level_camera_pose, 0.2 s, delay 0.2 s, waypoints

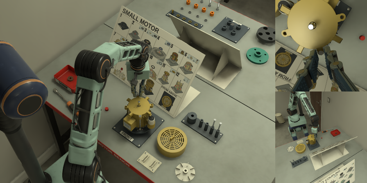R 12 1278 1005, 0 100 0, -100 0 -9, 16. Base. Camera 1458, 1 78 62, 100 -1 0
R503819501500600500400500491016 B500500500

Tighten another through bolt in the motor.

R503820501500600500400500490015
